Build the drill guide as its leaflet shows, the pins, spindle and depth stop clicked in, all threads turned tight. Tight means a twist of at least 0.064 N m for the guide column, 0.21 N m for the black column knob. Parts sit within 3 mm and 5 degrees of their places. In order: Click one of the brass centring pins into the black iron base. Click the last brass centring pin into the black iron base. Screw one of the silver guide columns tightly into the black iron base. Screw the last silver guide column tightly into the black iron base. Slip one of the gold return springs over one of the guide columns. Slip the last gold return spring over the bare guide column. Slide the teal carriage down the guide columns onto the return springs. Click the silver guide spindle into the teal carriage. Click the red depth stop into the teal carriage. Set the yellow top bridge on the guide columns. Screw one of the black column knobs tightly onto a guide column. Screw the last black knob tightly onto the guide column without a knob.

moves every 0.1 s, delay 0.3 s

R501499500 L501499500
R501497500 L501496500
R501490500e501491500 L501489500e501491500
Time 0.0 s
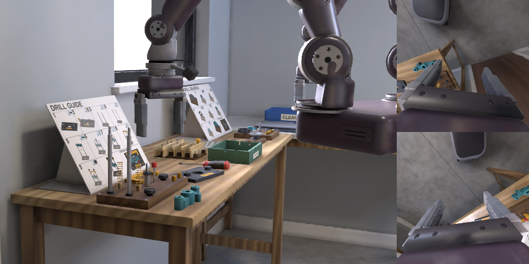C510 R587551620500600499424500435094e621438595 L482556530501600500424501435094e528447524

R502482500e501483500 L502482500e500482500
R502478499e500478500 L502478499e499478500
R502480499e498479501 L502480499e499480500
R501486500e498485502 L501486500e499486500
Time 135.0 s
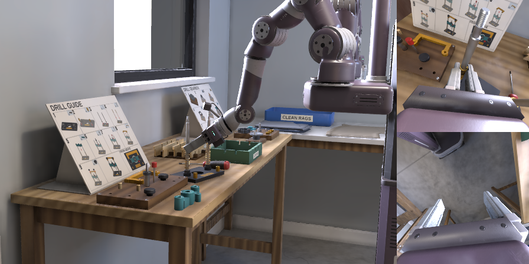C510 R653541753499600500418499558094e636430711 L494591659419558514517500599017e556491637

hold
hold
L500503499500501499516
hold
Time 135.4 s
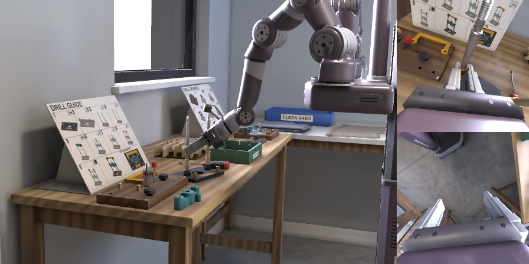C510 R653541753499600500418499558094e636430711 L494591660419557514517500599017e556492637

hold
hold
L501499498
L506496497
L511493497
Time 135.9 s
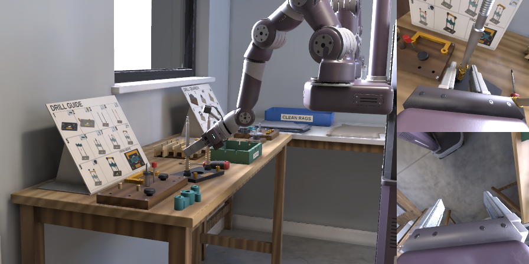C510 R653541753499600500418499558094e636431711 L494592660420558514517500598033e556493637

L518489496
L524487495
L522488495
L515490496
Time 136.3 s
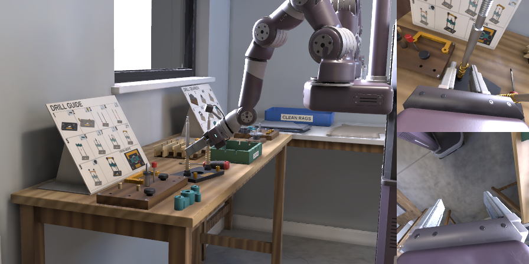C510 R653541753499600500418499558094e636431711 L497590659420558514517500598033e558489637

L507487498
L501481499
L499469499500499500500
L498460496500498499500
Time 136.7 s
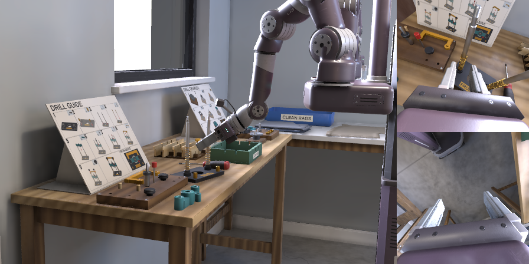C510 R653541753499600500418499558094e636431711 L505585657420558514517500598033e563484637

L494461486500492495500
L489471473499485490500
L484487457500476483500
L481503445501470478526
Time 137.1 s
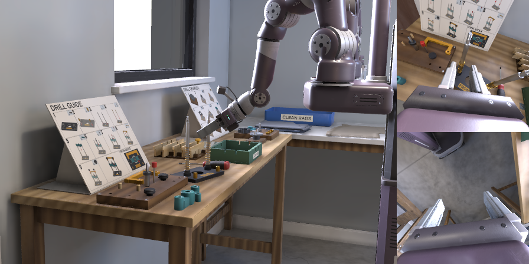C510 R653541753499600500418499558094e636431711 L505572656420559513515499599033e566470633

L482518441503468477500
L485527442505468479500
L490532443508468480500
L494535444510469481500
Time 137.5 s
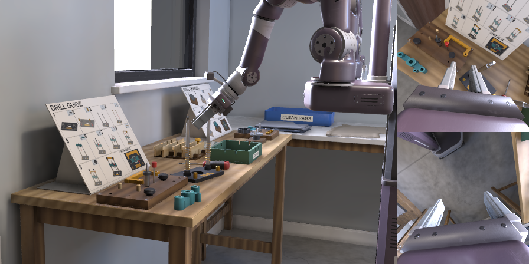C510 R653541753499600500418499558094e636431711 L499568638438577488480499598050e556461627

L497536445512469483500
L500535448513470485500
L503530455512475488500
L504524464511480491500
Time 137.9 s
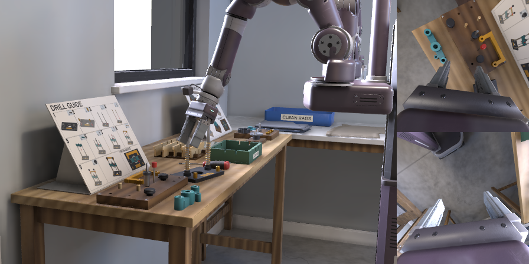C510 R653541753499600500418499558094e636431711 L495582615471593479438499579059e535465617

L503519470510482493500
L503519474510483494500
L502521478509485495500
L501519485507490497500
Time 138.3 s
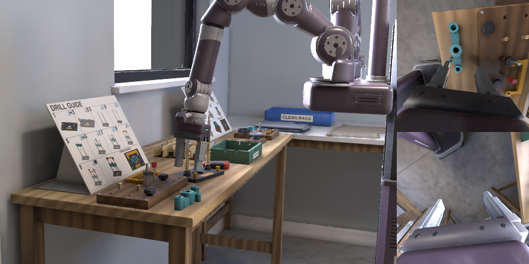C510 R653541753499600500418499558094e636431711 L497594598493599489415499552059e522472601

L501512493
L500505498
L500501500
hold
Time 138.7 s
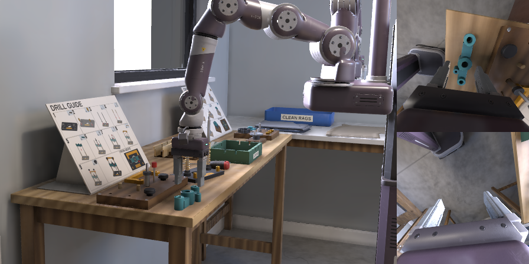C510 R653541753499600500418499558094e636431711 L497603590500600500407500535059e519479592

hold
L501499500500499500500
hold
L500500500
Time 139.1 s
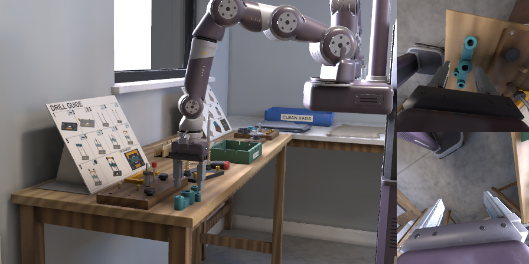C510 R653541753499600500418499558094e636431711 L497604590500600500407500536059e519480592

L499503501
L498507503
L498513503500499500500
L498517502
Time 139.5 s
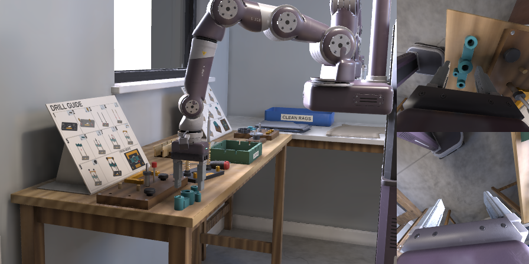C510 R653541753499600500418499558094e636431711 L497604590500600500406500535059e519480592

L499513501
L500507500
hold
L501500499
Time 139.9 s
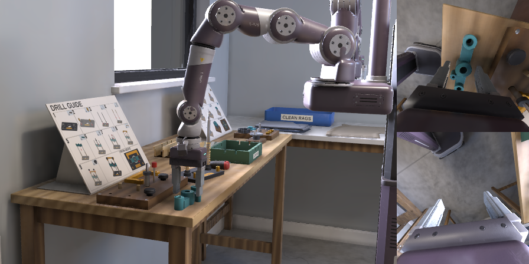C510 R653541753499600500418499558094e636431711 L496610591500600500406500534059e517486593

L501499500500500501460
L501499500500500500460
L501499500500500500460
L500499499500500500490
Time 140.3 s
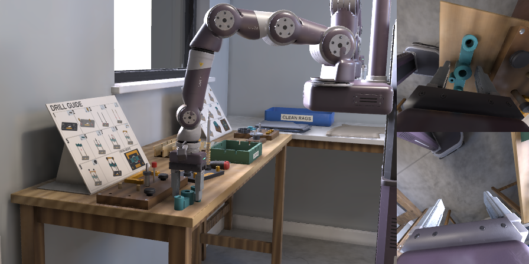C510 R653541753499600500418499558094e636431711 L496611591500600500406500534059e517487593

L500499499500500500490
L501498500500500500490
L501496500
L500492500
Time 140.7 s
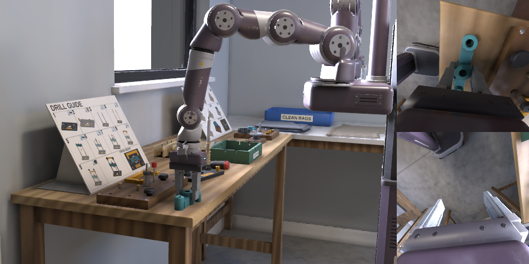C510 R653541753499600500418499558094e636431711 L496611591500600500406500534038e517487593

L501488500
L501487500
L501488500
L501491500
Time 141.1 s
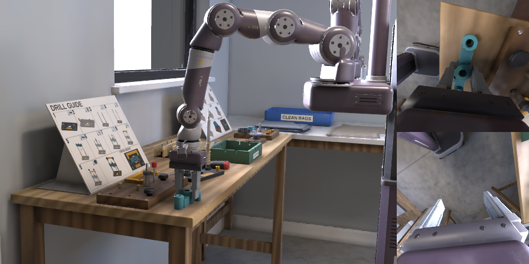C510 R653541753499600500418499558094e636431711 L496609591500600500406500534038e518485593

hold
hold
hold
hold
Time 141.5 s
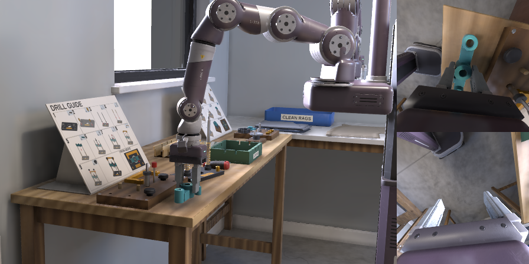C510 R653541753499600500418499558094e636431711 L496605591500600500406500534038e518482593

hold
hold
L501498501
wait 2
L501498501
L500492506
L500483515500502500500
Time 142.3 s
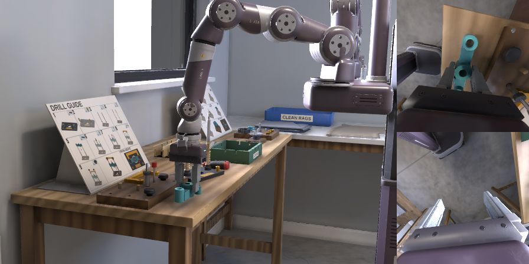C510 R653541753499600500418499558094e636431711 L496605591500600500406500534038e518482593

L499471528500504500500
L499461539500505500500
L502455545500506500500
L505453547500506500500
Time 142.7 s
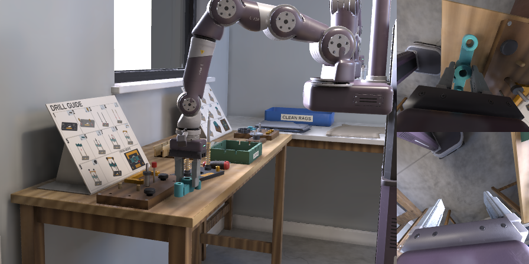C510 R653541753499600500418499558094e636431711 L495599598500600500407500537038e520476598

L505452547500506500500
L505452547501506500500
L505453546501506499500
L504453547501506499500
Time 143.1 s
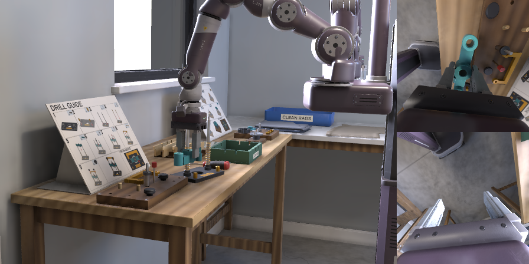C510 R653541753499600500418499558094e636431711 L496580617499600499410500544038e527460612

L503454548501505500500
L503457549500505500500
L503467551500505500500
L502477554501504500500
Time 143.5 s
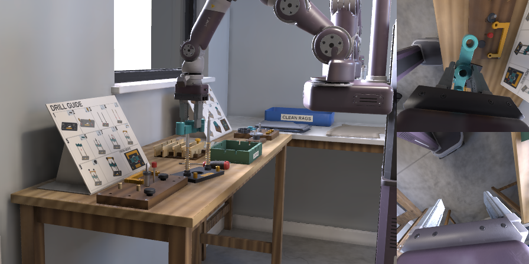C510 R653541753499600500418499558094e636431711 L497561637499600500414500552038e538449622

L502487556501504500500
L502493555501504500500
L502500544
L502505530501501500500
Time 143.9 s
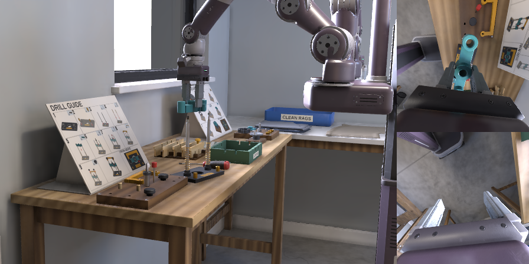C510 R653541753499600500418499558094e636430711 L498551660500600499418500557038e543449632

L501507515
L501506504
hold
hold
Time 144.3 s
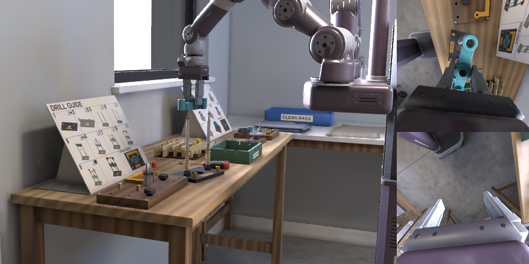C510 R653541753499600500418499558094e636431711 L498553674500600500419500559038e543454640

L500498499
hold
L501499499
L504499498
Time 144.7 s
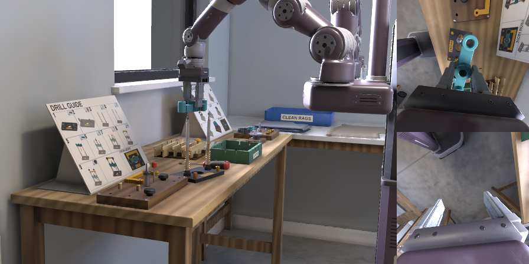C510 R653541753499600500418499558094e636431711 L498554674500600500419500559038e543455640

L507499497
L510500495
L512501495
L511503496500500499500
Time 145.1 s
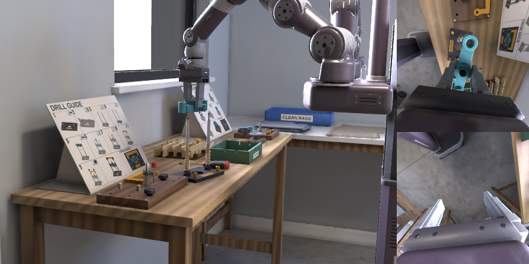C510 R653541753499600500418499558094e636431711 L499554674500600500419500559038e543454640

L507504497
L503505498
L501506498
L500508499
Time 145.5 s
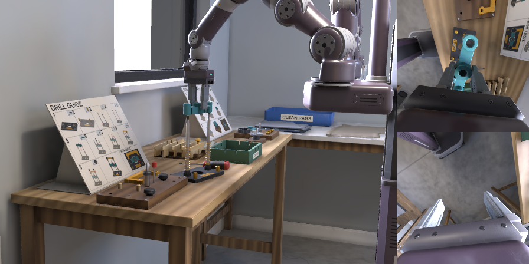C510 R653541753499600500418499558094e636431711 L503556673500600500419500559038e544453640

L501509499
L501509499
L501508498
L500506498
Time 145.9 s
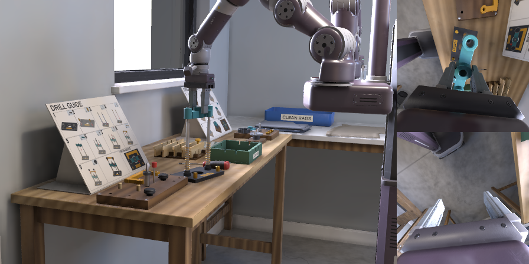C510 R653541753499600500418499558094e636431711 L503560673501600500419501559038e543455641

L501503498
L501502499
hold
hold
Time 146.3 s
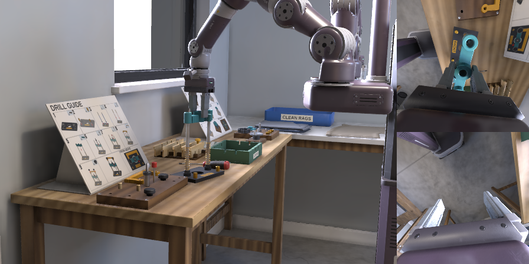C510 R653541753499600500418499558094e636430711 L503563672500600500419500559038e542457642

hold
L501502499
L501507499
L501515500
L500521500
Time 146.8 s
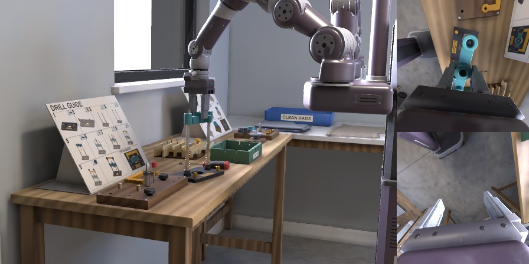C510 R653541753499600500418499558094e636431711 L503564672500600500419501559038e542457642

L500524500
L500525500
L501523500
L501519500
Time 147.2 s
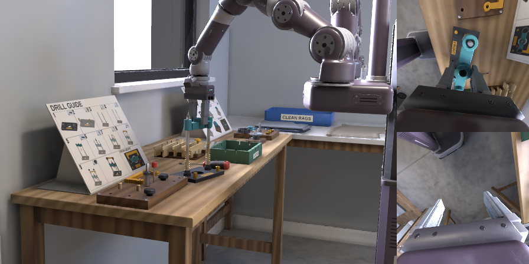C510 R653541753499600500418499558094e636431711 L503572672501600500419501559038e539463644

L500512499
L500508499
L500504500
hold
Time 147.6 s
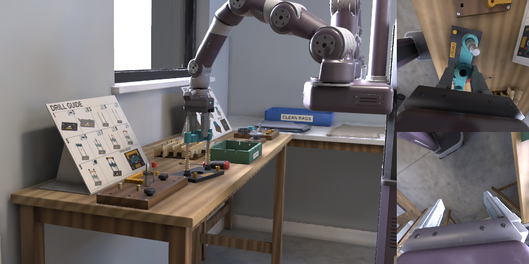C510 R653541753499600500418499558094e636431711 L503581672501600500419501559038e537469646

L501501500
hold
hold
L500501499500500500514
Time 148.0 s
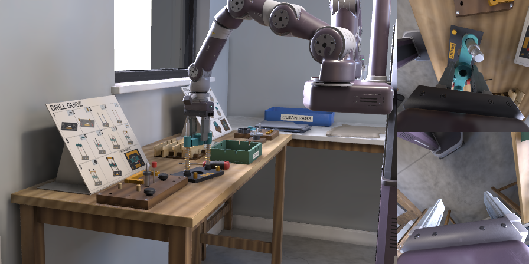C510 R653541753499600500418499558094e636430711 L503583672500600500419500559038e536470646

hold
hold
L501500499
L501495499
L501488498
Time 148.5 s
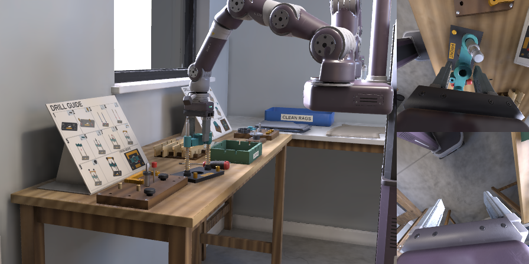C510 R653541753499600500418499558094e636431711 L503583673500600500419501559052e536470646

L501476498
L501463498
L499454497499501501500
L496453493498503502500
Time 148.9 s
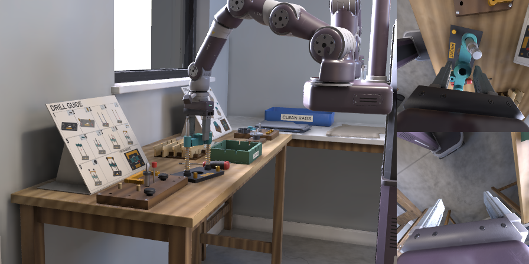C510 R653541753499600500418499558094e636431711 L503580673500600500419500559052e538467645

L488461483494509506476
L477474470488518512500
L467488460484525517500
L461499456484528521500
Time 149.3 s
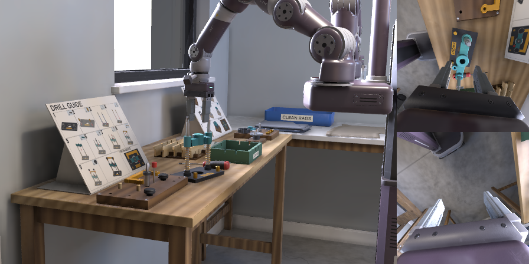C510 R653541753499600500418499558094e636431711 L502562671497600498421499562052e543455641

L461505458486528522500
L468508466490524520500
L474510473492521518500
L477510477494518516500
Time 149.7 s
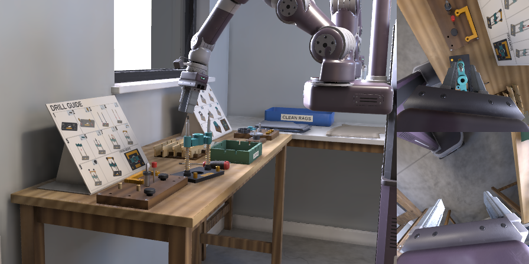C510 R653541753499600500418499558094e636431711 L488558654469594483449498586028e543452637

L482509482496515513500
Re500501500 L488506488498511509500e492508493
L494503494499506505500
L498501497500502502500
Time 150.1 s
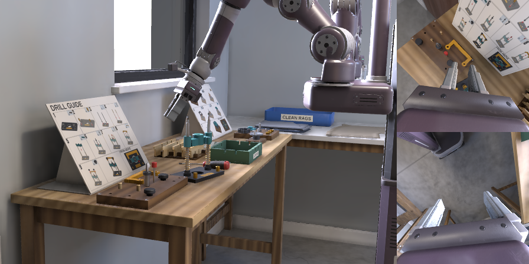C510 R653541753499600500418499558094e636431711 L477563643444581486475500597028e540456633

L501500499
hold
L501499499 B500503500
B500513501
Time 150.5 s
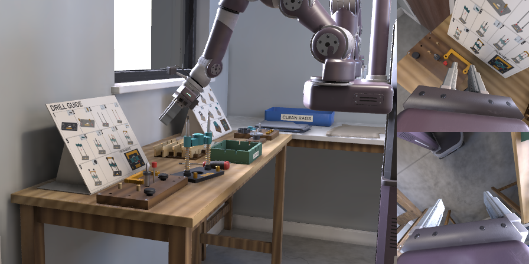C510 R653541753499600500418499558094e636431711 L475564641438578489483500599028e539457632

B501529501
B501543502
B501551502
B501551502
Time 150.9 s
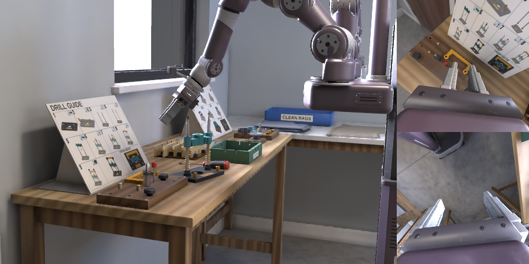C510 R652542751499600499418499558094e634430706 L474563639438577489483500598028e536457626

B501544502
B501530502
B500513501
hold
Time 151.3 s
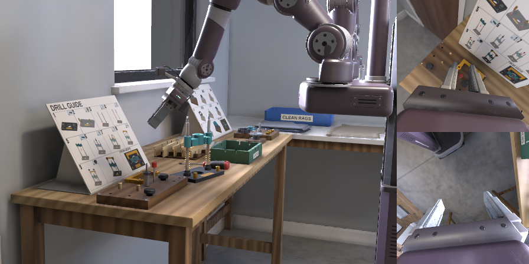C510 R642540729499600501418499557094e626431687 L465564615438578489482499598028e529457607

hold
hold
hold
hold
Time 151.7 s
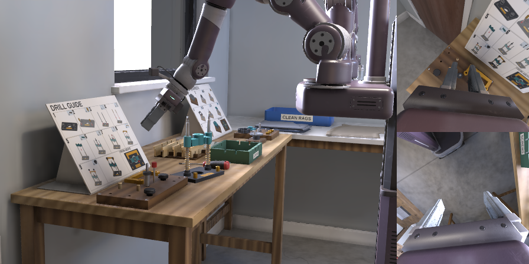C510 R641541726499600500418499557094e625431684 L464564612438578489482500598028e528457604

hold
hold
hold
hold
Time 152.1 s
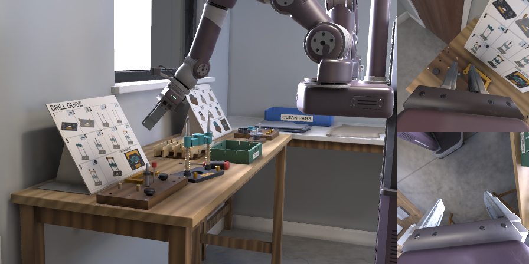C510 R641541725499600500418499557094e625431684 L464564611438578489482500598028e528457603

hold
L500508498
L500519499
L500532500
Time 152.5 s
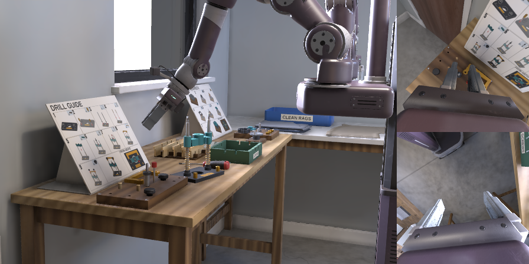C510 R641541726499600500418499557094e625431684 L464564612438578489482500598028e528457603

L500540501
L500536500500501500500
L500525500
L501511499
